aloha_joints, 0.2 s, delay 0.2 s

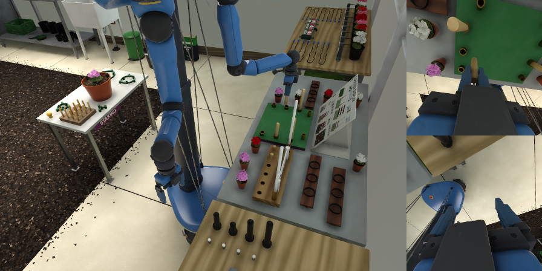R joints 52 -8 114 0 -105 -52, 266 -451 221, 0 0 -100, 0 -100 0, 94. L joints 52 0 96 0 -96 -38, 298 496 168, 0 -1 -100, 25 -97 1, 17. Torso joints 833. Base. Camera 837 -858 1097, -51 55 -66, 78 62 -8
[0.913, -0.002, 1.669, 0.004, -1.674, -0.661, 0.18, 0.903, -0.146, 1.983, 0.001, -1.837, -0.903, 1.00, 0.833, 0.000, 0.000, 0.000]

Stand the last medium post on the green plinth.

[0.991, 0.080, 1.473, -0.003, -1.549, -0.731, 0.00, 0.904, -0.145, 1.981, 0.000, -1.836, -0.904, 1.00, 0.833, 0.000, 0.000, 0.000]
